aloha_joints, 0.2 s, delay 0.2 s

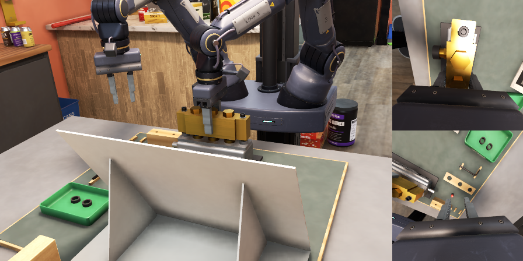R joints -11 41 -4 58 -17 84 -26, 589 -200 215, 0 0 -100, 58 -82 0, 32. L joints -23 45 8 80 -25 67 -49, 503 8 127, 0 0 -100, 100 1 0, 44. Torso joints 485. Base. Camera 1363 422 542, -80 -43 -41, -44 89 -8
[-0.394, 0.791, 0.135, 1.391, -0.439, 1.178, -0.848, 0.40, -0.186, 0.715, -0.076, 1.004, -0.300, 1.470, -0.450, 0.29, 0.485, 0.000, 0.000, 0.000]

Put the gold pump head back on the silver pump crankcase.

[-0.393, 0.794, 0.134, 1.397, -0.441, 1.167, -0.845, 0.31, -0.186, 0.715, -0.076, 1.006, -0.301, 1.469, -0.450, 0.29, 0.486, 0.000, 0.000, 0.000]
